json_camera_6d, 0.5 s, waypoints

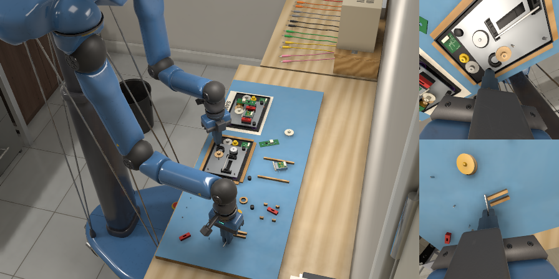R 56 306 1645, 7 71 70, 86 31 -41, 3. L 28 1 1922, 6 72 70, -88 36 -30, 0. Base. Camera 1400, -7 -71 -70
{"right": {"position": [0.056, 0.306, 1.645], "rotation": [0.507, -0.627, 0.591, 0.859, 0.312, -0.406], "gripper": 0.003}, "left": {"position": [0.028, 0.001, 1.922], "rotation": [0.465, 0.597, -0.654, -0.883, 0.364, -0.296], "gripper": 0.000}, "base": [0.000, 0.000, 0.000]}

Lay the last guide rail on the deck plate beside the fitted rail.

{"right": {"position": [0.059, 0.219, 1.664], "rotation": [0.439, -0.649, 0.621, 0.895, 0.260, -0.361], "gripper": 0.000}, "left": {"position": [0.104, -0.027, 1.917], "rotation": [0.605, 0.527, -0.597, -0.794, 0.457, -0.401], "gripper": 0.024}, "base": [0.000, 0.000, 0.000]}
